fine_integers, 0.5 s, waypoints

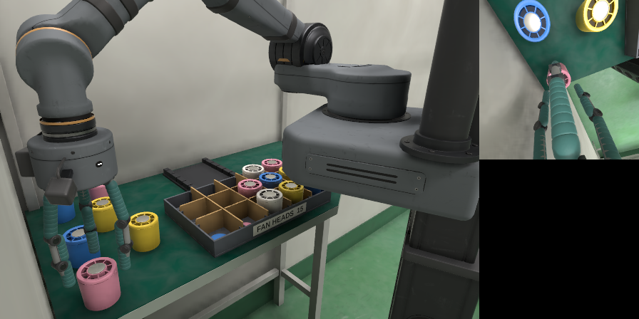R 355 390 73, 0 1 -100, -3 -100 -1, 72. Base. Camera -38 618 389, 48 -80 -36, -86 -51 -1
35547,38964,7350,-31286,405,-60,7201,0,0,0

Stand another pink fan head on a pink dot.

35580,38979,6111,-31261,389,-78,5105,-23,-68,-1
